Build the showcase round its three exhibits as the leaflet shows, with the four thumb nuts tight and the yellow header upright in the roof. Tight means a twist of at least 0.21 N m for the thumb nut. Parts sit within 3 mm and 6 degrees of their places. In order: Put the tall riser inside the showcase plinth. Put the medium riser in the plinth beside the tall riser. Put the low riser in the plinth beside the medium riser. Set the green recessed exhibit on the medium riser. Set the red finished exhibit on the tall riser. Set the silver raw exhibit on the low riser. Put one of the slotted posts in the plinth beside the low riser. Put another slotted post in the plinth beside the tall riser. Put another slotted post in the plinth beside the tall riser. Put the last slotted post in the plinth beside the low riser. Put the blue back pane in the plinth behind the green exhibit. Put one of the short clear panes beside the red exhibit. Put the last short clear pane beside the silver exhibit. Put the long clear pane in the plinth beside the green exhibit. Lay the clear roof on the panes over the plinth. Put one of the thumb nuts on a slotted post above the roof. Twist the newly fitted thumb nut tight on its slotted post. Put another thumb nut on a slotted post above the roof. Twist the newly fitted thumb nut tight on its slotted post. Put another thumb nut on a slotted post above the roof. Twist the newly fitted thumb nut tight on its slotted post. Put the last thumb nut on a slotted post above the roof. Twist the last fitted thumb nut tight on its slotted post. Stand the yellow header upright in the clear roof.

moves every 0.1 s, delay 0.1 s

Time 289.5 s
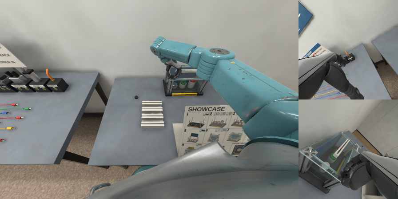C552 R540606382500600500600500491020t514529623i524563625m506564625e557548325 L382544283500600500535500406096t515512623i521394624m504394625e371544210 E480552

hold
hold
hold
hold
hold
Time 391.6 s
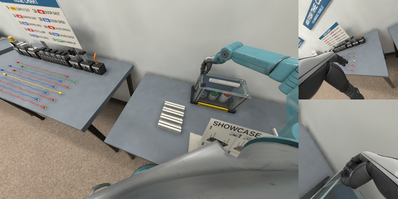C552 R597607394500600500512500599020t515531624i524565625m507565625e614546301 L382544283500600500535500406096t515512623i521394624m504394625e371544210 E480552

R500500501500550500500
R500499501500550500500e469504526
R500499501500550500500
R500500501500548499500
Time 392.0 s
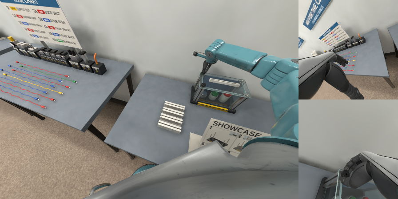C552 R597606394499600500573501568020t515530624i524565625m507565625e605548309 L382544283500600500535500406096t515512623i521394624m504394625e371544210 E480552

R500500501500545499500
R500499500500538500500t503517495i499493498m499492498
R500499500500522500500
hold
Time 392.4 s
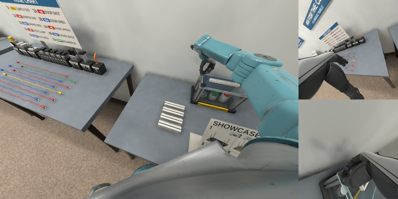C552 R597606394499600500599501511020t514530624i524564625m507564625e586549320 L382544283500600500535500406096t515512623i521394624m504394625e371544210 E480552

Rt504516495i499494498m500493497
R501500500t503514496i499495498m500494497
Rt502512497i499496499m500495498
R501500500500499500500t501505499i500498500m500498500
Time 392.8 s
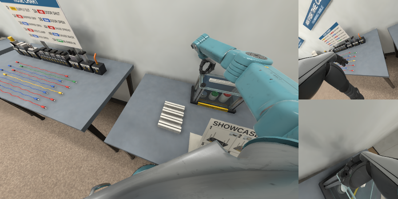C552 R597606394500600500600500504020t515529624i524565625m506564625e583549321 L382544283500600500534500406096t515512623i521394624m504394625e371544210 E480552

R501500500500498500500t499500500i500500501m500500501
R501500500500486500500t500499500i500501500m500501500
R501500500500470500500t500499500i500502500m500502500e542497482
R500500499500459500500t500499499i500502499m500503499
